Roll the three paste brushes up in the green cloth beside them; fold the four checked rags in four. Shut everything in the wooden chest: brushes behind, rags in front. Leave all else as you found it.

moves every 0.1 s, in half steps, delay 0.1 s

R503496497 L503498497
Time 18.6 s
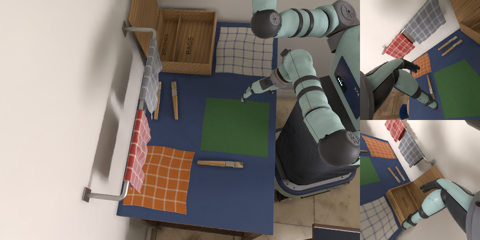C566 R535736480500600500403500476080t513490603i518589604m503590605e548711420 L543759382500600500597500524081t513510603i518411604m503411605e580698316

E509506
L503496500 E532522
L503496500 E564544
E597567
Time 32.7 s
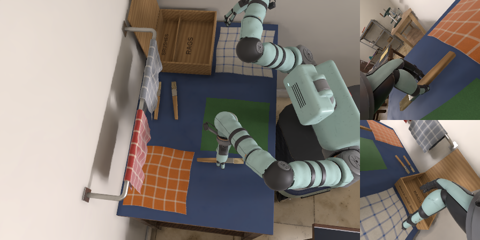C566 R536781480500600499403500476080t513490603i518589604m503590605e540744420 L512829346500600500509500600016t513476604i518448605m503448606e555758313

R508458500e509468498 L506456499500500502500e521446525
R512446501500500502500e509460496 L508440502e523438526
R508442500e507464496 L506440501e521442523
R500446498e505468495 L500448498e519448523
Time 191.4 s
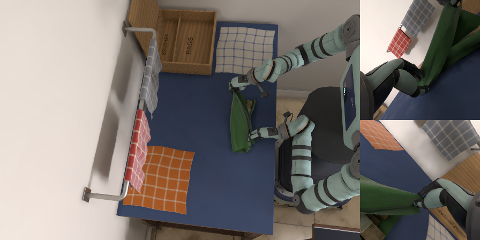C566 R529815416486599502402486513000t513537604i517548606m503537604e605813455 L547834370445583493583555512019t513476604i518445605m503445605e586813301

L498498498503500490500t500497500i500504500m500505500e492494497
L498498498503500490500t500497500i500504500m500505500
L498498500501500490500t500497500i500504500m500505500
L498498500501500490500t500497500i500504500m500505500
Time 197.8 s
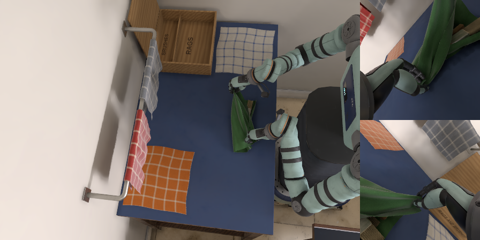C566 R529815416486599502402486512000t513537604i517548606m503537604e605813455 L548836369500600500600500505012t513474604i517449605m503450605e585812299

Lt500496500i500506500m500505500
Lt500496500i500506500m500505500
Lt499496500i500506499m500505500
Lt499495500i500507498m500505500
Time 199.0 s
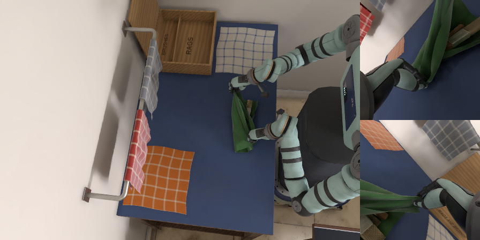C566 R529815416486599502402486512000t513537604i517548606m503537604e605813455 L548836369500600500600500505000t513469605i519458605m504460606e585812299

hold
Lt501485495
hold
hold
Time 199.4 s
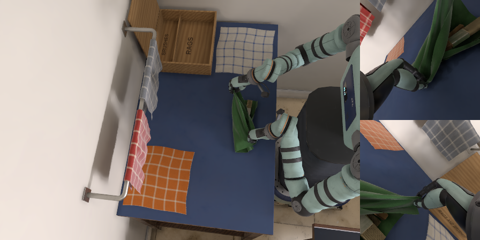C566 R529815416486599502402486512000t513537604i517548606m503536604e605813455 L548836369500600500600500505000t513469605i519458605m503460606e585812299

Li499510496
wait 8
L500498498t501481493i497512495m501506497
L498494498500502502500t501479492i497513494
L496488497501502504500m501506497
L496482497501502506500
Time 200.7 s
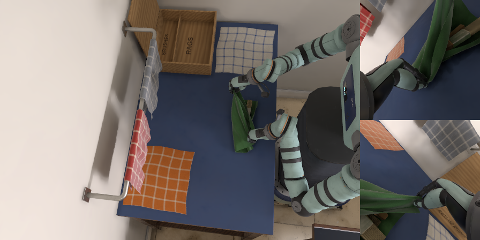C566 R529815416486599502402486513000t513537604i517548606m503536604e605813455 L547836369499600500600501504000t512467605i519460605m504461605e584811299

L494476497501504506500
L493476495501504506500
L493476495499504506500
L492476497499504508500
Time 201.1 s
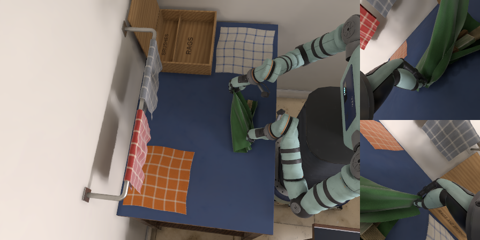C566 R529814416486599502402486512000t513537604i517548606m503536604e605813455 L546831368495600501600505502000t511462604i518463604m505462605e583810298

L492476497501504508500
L493476495501504506500e483486490
L493478495499504506500t502501500i500497501m499498499e483486490
L494480497499504506500
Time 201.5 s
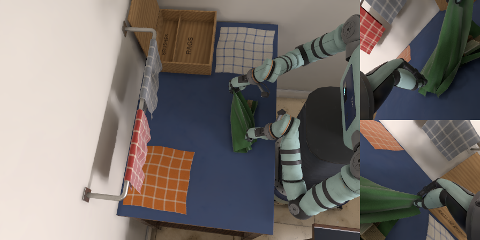C566 R529814416486599502402486512000t513537604i517548606m503536604e605813455 L543826367489599501599511499000t511462604i518463604m504461606e580808296

L496484499501504504500t502493498i499503499m499501498
L498490498501502504500t502493498
L500494498t502499500i500502500m500501500
Lt501503500i500499500m500499500
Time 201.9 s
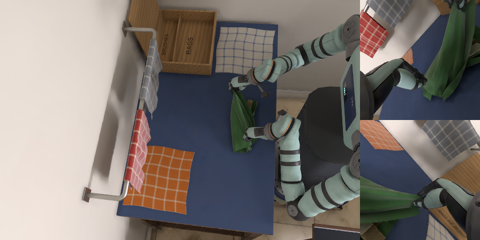C566 R529815416486599502402486512000t513537604i517548606m503536604e605813455 L542824367486599501599514497000t511461603i518460605m503459605e579807295

hold
Li501498501
Lt501499499i501499500m500501500
L504496501500498498500t501501500i501498501m500499500
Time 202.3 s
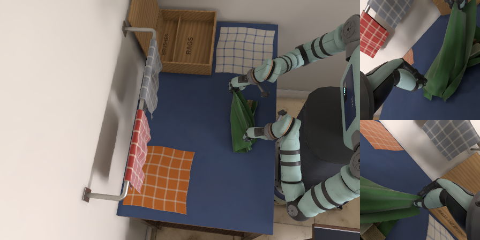C566 R529814416486599502402486512000t513537604i517548606m503536604e605813455 L542824367486599501599514497000t511462603i519460605m503458605e579807295

L507498507499496496500t500508501i501492502m499493501
L512500513501494494500t500516501i502484502m499485502
L517500520501490492500t500518501i501482502m499486501
L521500525500486488500t501513500i500485500m501488499
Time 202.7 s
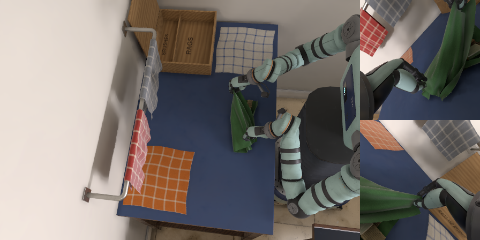C566 R529814416486599502402486512000t513537604i517548606m503536604e605813455 L544824369490600501600510500010t511472604i520451607m502448607e582811301

L524504529500484486500i499492499m501494499
L524508527501488490500t501502500
L519512524499492494500i499500499
L514514518499494496500
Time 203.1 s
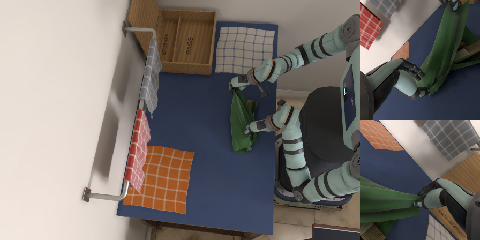C566 R529814417486599502402486513000t513537604i517548606m503536604e605813455 L548826375499600501599501511029t512481604i519440606m503440606e590816314

L511510511t501499501i499501500m501501500e497500504
L509506505i499501500e491496495
Le496498497
hold
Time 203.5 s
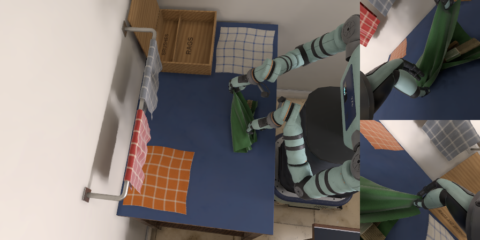C566 R529815416486599502402486512000t513537604i517548606m503536604e605813455 L550829377500600500599500512027t512481605i518441606m504441606e590816314

hold
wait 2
L502502500
L502508502
L502512502
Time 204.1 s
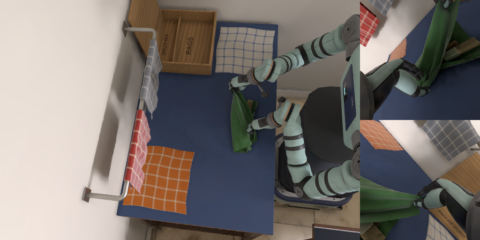C566 R529815416486599502402486513000t513537604i517548606m503536604e605813455 L550830378500600500599500512027t512480605i518441606m504441606e590816314

L502516502
L502518502
L502518500
L502514500
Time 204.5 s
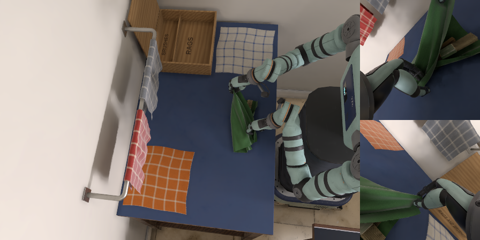C566 R529815416486599502402486513000t513537604i517548606m503536604e605813455 L550834378500600500599500512027t512480605i518441606m504441606e588815312

L502508500
L502502500
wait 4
Lt500495500i500507500m500506500
hold
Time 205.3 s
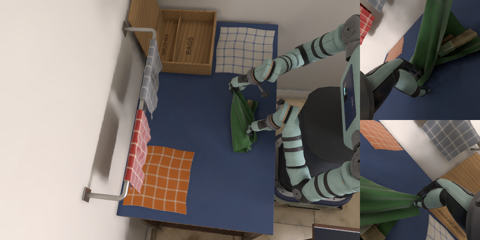C566 R529815416486599502402486513000t513537604i517548606m503536604e605813455 L551836378500600501599500512025t512480605i518443606m504442606e588815311

L500498498t500495500i500508500m500506500
Lt500495500i500508500m500506500
L502498500t500495500i500508500m500506500
Lt500495500i500508499m500506499
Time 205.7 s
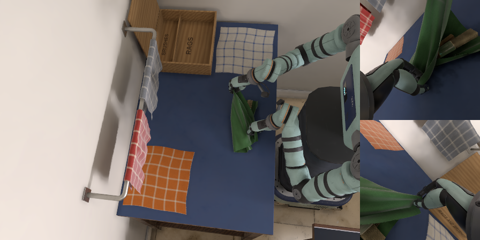C566 R529815416486599502402486512000t513537604i517548606m503536604e605813455 L550836378500600501599500512011t513474605i518451606m504449606e588815311

Lt500495500i500508498m500506499
Lt500495500i500507498m500506500
Lt500495500
Lt500494500m500505500
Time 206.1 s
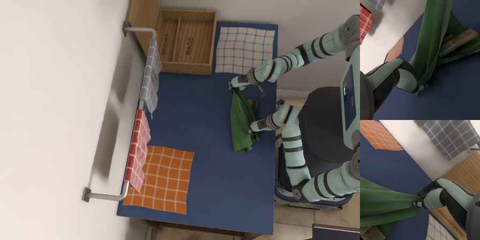C566 R529815416486599502402486512000t513537604i517548606m503536604e605813455 L550836378500600501599500512000t513469605i518459605m504457606e588815311

Lt500492500m500505500
Lt500491499
Lt501492498m500502499
Lt501487496i499508497m500505497
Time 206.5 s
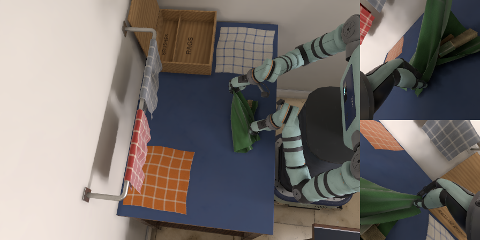C566 R529815416486599502402486513000t513537604i517548606m503536604e605813455 L550836378500600501599500512000t512468606i519458606m504460607e588815311

Lt502483495i498511496m500506497
Lt502482494i498511495
Lm501506497
Lt501482494
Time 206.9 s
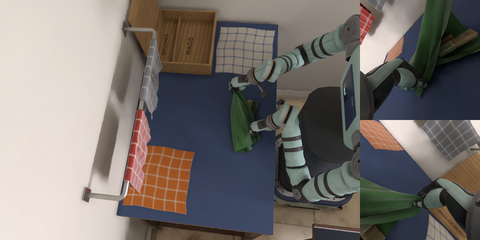C566 R529815416486599502402486513000t513537604i517548606m503536604e605813455 L550836378500600501599500512000t513466606i521458605m503461606e588815311

L500498498
L498498498
hold
hold
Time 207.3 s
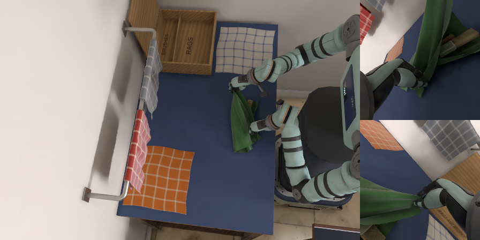C566 R529815416486599502402486513000t513537604i517548606m503536604e605813455 L550836378500600501599500512000t514466606i521458605m504460606e587815311

L500496500
hold
L500498500
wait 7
L502492498500502502500t500480493i495512495m500506496
L499486496t501478492i495513494m500507496
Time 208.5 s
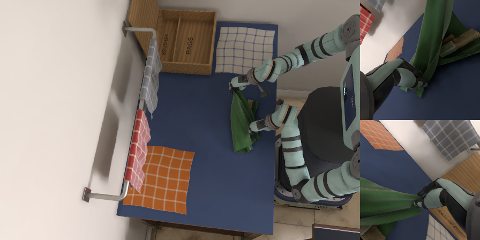C566 R529815416486599502402486512000t513537604i517548606m503536604e605813455 L550836378500600501599500512000t514466606i521458605m504460606e587815311

L499480494501504504500t501477492
L499474494499506506500i496514494m500508496e487494494
L495470495499506506500t502477491i498515493
L491470493499508506500
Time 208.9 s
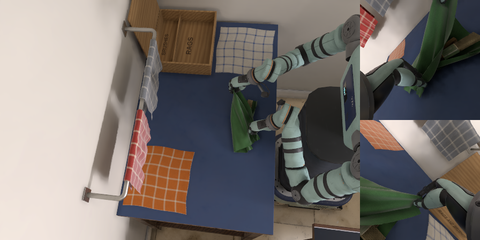C566 R529815416486599502402486513000t513537604i517548606m503536604e605813455 L548831377496600500600504508000t512466606i517457606m503461606e585814310

L489472493499508506500
L489474493501508506500
L493480495501506504500
L496486497
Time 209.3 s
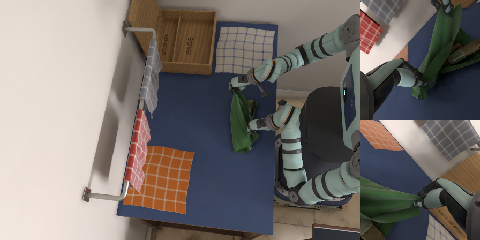C566 R529814416486599502402486512000t513537604i517548606m503536604e605813455 L546826376492600501600508503000t514464606i520457606m503463605e582812307

L498492498500502502500
hold
hold
R502498500500500498500 L498492498
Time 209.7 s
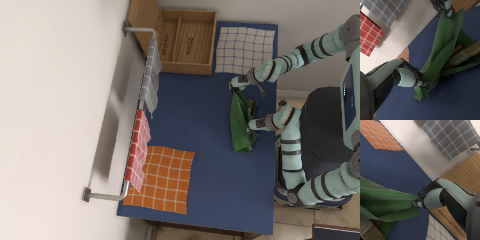C566 R529815416486599502402486513000t513537604i517548606m503536604e605813455 L545825375492600501600508501000t514464606i520457606m503463605e582812307

R500498500 L492488497500502498500
R498496498499500496500 L481482494499504496500e479486497
R498498498499500494500 L473476493499506494500e473482495
R498498500499500494500 L469472494499506492500e473482497
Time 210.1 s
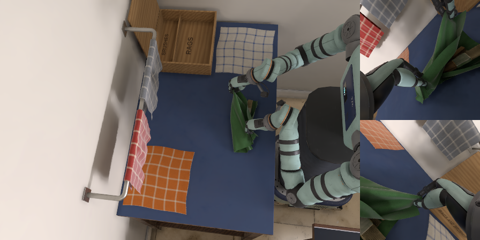C566 R528815416489599501401489512000t513537604i517548606m503536604e604813454 L541822375495600500600505498000t514464606i520457606m503463605e578809307

R496498501499500494500 L467470492499506494500
R496498501499498492500 L465472492501508494500
R494500501499500490500 L465476494501508492500
R490502501499500490500 L461484495499506492500
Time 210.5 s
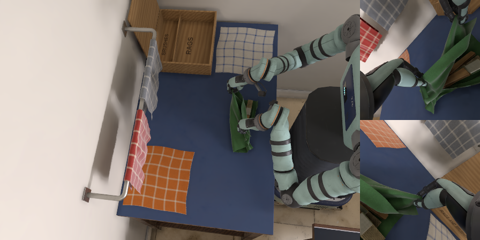C566 R527815417495600500401495512000t513537604i517548606m503536604e602813452 L534817373500600501600500494000t513464606i520457606m503463605e573805306

R486504502499500490500 L457492495499504490500
R484504502499500490500 L457496495499504490500
R484506502498500488500 L457498497499504490500t501479492
R484506502498500488500 L457500497501504490500
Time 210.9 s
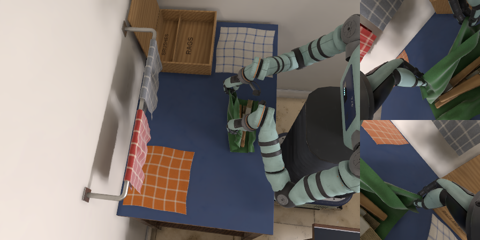C566 R524817417503600499401503512000t513537604i517548606m503536604e598811449 L525816372508600499599492490000t513464606i520457606m503463605e567800306

R482508502500500488500 L457502497501504490500
R480510503498500488500 L459508497499502492500
R478514503498500488500 L462514499499500492500
R478516503498500488500 L464518501499500490500
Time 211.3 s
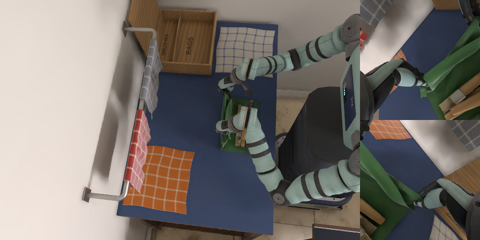C566 R520820418513599498402514512000t513538604i517548606m503536604e593809448 L515818372516599499598484488000t513464606i520457606m503463605e563796307

R476518503498500488500 L466520502499500490500
R476518503499500490500 L468520502499500492500
R478516503499500490500 L470518502499500494500
R486510502499500492500 L478512501499500496500
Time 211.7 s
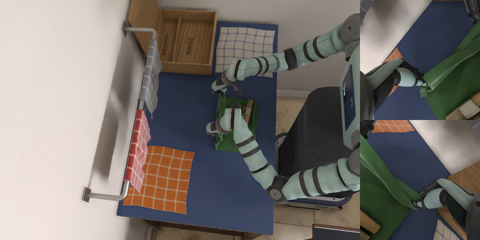C566 R514825418523597497403523512000t513538604i517548606m503536604e588805446 L507823372524597497596476488000t513464606i520457606m503463605e560793311

R492504501 L488508500502500498500
R498500500500500500500
L500496500500500500500
L502496500
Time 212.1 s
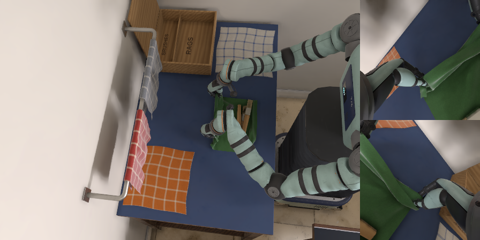C566 R512826418526597497404526512000t513538604i517548606m503536604e587804446 L504825372526597498596474488000t513464606i520457606m503463605e559792312

hold
hold
hold
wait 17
R498500500500500498500 L496500501500500498500
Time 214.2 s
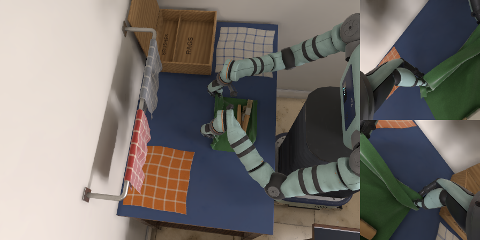C566 R512826418526597497404526512000t513538604i517548606m503536604e587804446 L505825372526597498596474488000t513464606i520457606m503463605e559792312

R494502501499500496500 L490504501499500496500
R488506502499500494500 L482508502499500494500
R484510502499500490500 L474512501499500492500
R482512502498500488500 L470514502499500490500
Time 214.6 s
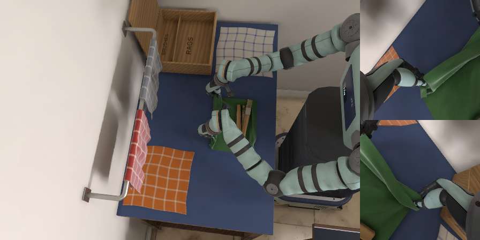C566 R510828419531595496406531511000t513538604i517548606m503536604e584802445 L500828373531595497594469488000t513464606i520457606m503463605e557790315

R482514502498500488500 L468518504498500488500
R482516502499500490500e472472502 L470518504498500488500
R484516502499500490500e472470506 L474514503499500490500
R490510503499500492500e478476503 L482510502499500492500
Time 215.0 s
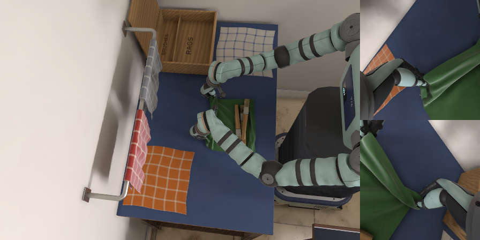C566 R506832419540592496409540511000t513538604i517548606m503536604e578796445 L494832373540592496591460489000t513464606i520457606m503463605e553784323

R494504501499500494500e484482504 L490504501499500496500
R498500500 L496500499500500498500
L502498498500500500500
hold
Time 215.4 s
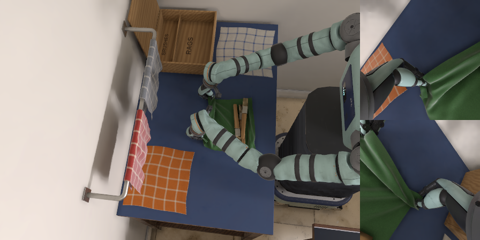C566 R505834419542590495410543511000t513538604i517548606m503536604e576794446 L492833374542590495590457489000t513464606i520457606m503463605e552782326

hold
L502496500
hold
R502496500t502514494i500489496m500499499
Rt501504498i500496498m500506501 L502496500
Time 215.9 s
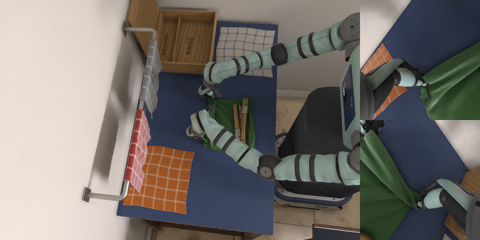C566 R505833419542591495410542511000t513538604i517548606m503536604e576794446 L492833374542591495590458489000t513464606i520457606m503463605e552781326

R500496500t500492500i500503499m500513501 L500496500500500502500
Rt500488500i500505499m500513501 L498496498501500504500
R500496500t500486500i500506500 L498496498501500504500
R500494500t500492500i500504500m500507500 L498496498501500504500
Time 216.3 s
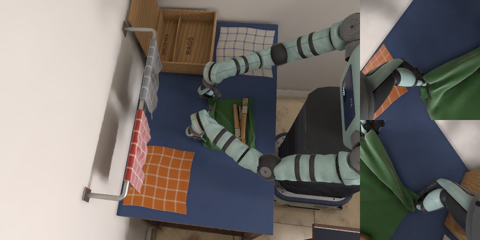C566 R504833419542591495410542511010t513528604i518552605m503549605e576794446 L491833374540591496591459489000t513464606i520457606m503463605e552781326

R498494502m500504500 L498494498501500504500
L498494498501500506500
R500494502 L496496499501500506500
R498494502 L496498497501500504500
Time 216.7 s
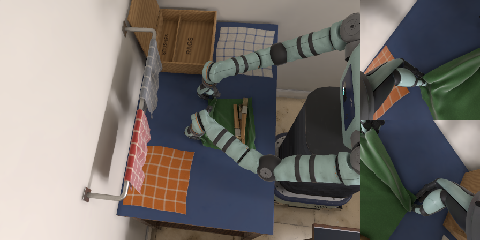C566 R503833420542591495410542511016t513524604i518554605m503553605e575793446 L489833374537593496592463489000t513464606i520457606m503463605e552782325

R498492502t500501500i500501500 L496496499501500504500
R498492502t500505499i500499500m500499500 L496496499501500506500
R498490502t500509498i500496499m500498499 L494496499501500506500
R497484504500500502500t501510497i500494499m500497499 L494496499501500506500
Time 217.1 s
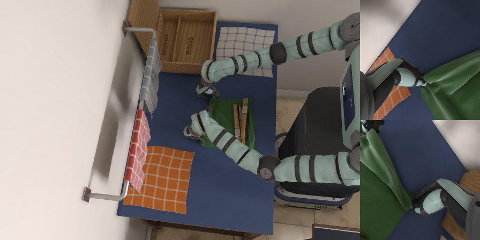C566 R502832421542591495410542511011t513528603i518553605m503552605e574792446 L487833373533594496593466488000t513464606i520457606m503463605e552782325

R495478507501500504500t500497501i500501501m500501501 L494496499501500506500
R493472507501500506500 L494496499501500506500
R497466506501500510500i500503501 L494496499501500506500
R505462505502500514500 L494496499501500506500
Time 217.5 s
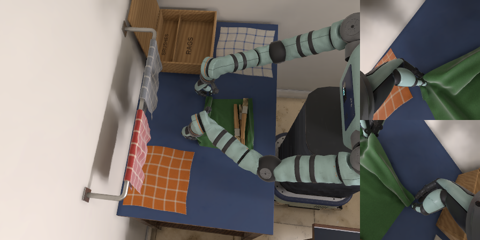C566 R500827422538593496408538511014t513527604i518553605m503553606e574792447 L485833373529596497595470488000t513464606i520457606m503463605e552781324

R513458506502500518500 L498496498501500506500
R519456506503500520500 L500496500
R520462501502500518500 L500496500501500504500
R518474502502500512500
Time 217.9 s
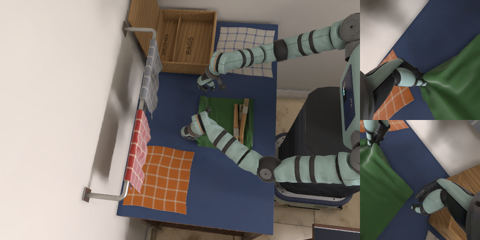C566 R503818423524597497404524512015t513526604i518553605m503553606e579796451 L484833373526596497596474488000t513464606i520457606m503463605e552782324

R512484500501500506500
R506490499500500502500
hold
R502498498500500500500
hold
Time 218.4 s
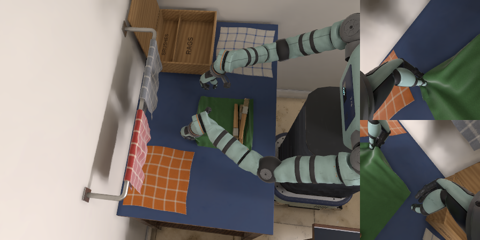C566 R504817423521598497403521512015t513526604i518553605m503553606e580797452 L484833373526597497596474488000t513464606i520457606m503463605e552782324

hold
R502496500
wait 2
R502496500
hold
L504496498
hold
Li496515493m501505497
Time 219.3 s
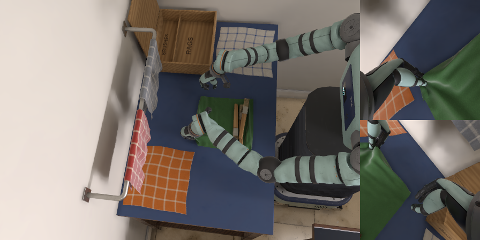C566 R504816423521598497403521512015t513526604i518553605m503553606e580797452 L484833373526597497596474488000t513464606i520457606m503463605e552782324

Lt501486495i497510496m501500498
L502498498500500502500t500499498i498500499m500492500
L502498498501500504500t500508499i499492500m500487500
L501500496501500504500t500510499i499490500m500487500
L501500496501500506500t500511499i499492499m500490500
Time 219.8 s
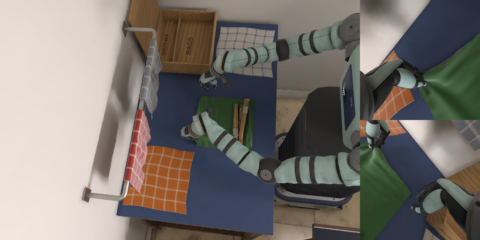C566 R504816424521598497403521512015t513526604i518553605m503553606e580797452 L484833373524597497596476488001t513467605i518453606m503453605e553783323

L499500496501500506500t500505500i499497499m500496500
L499500494501500506500m500500501
L499500494501500506500t500499500i500501500m500501500
L499500494503500506500
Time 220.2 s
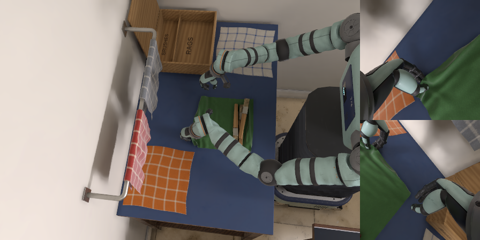C566 R504816423521598497403521512015t513526604i518553605m503553606e580797452 L483834372519598498597481488014t513474604i518448605m503448605e553784321

L497498494503500508500
L495498495501500508500
L493498493501500508500
L487498494501500508500
